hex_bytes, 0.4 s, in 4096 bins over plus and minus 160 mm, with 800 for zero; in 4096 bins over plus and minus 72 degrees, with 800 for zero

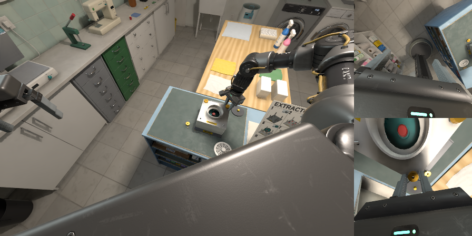R 316 625 477, 0 100 0, -43 0 90, 32. L -386 291 175, 0 100 0, 94 0 34, 110. Base. Head -20 58. Camera 744, 0 85 53, 100 0 0

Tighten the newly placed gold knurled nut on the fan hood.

8038038098007FF7BCB5C800800800800800800000800800800800800
